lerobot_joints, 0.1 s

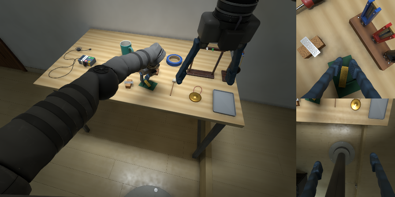R joints 107 42 -78 120 -113 129 -144, 389 -146 366, 0 0 -100, 0 -100 0, 124. L joints 76 -11 -102 24 -132 81 -124, 738 40 26, 30 22 -93, 60 -80 0, 17. Camera 96 2 640, 62 2 -78, 3 -100 0
{"right_j1.pos": 107.2, "right_j2.pos": 41.7, "right_j3.pos": -78.3, "right_j4.pos": 120.2, "right_j5.pos": -113.0, "right_j6.pos": 129.0, "right_j7.pos": -143.7, "right_grip.pos": 100, "left_j1.pos": 76.5, "left_j2.pos": -10.6, "left_j3.pos": -102.1, "left_j4.pos": 23.6, "left_j5.pos": -132.2, "left_j6.pos": 80.8, "left_j7.pos": -123.9, "left_grip.pos": 14}

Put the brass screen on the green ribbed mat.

{"right_j1.pos": 107.2, "right_j2.pos": 41.7, "right_j3.pos": -78.3, "right_j4.pos": 120.2, "right_j5.pos": -113.0, "right_j6.pos": 129.0, "right_j7.pos": -143.7, "right_grip.pos": 100, "left_j1.pos": 76.4, "left_j2.pos": -11.1, "left_j3.pos": -101.9, "left_j4.pos": 22.4, "left_j5.pos": -131.9, "left_j6.pos": 80.9, "left_j7.pos": -124.9, "left_grip.pos": 24}
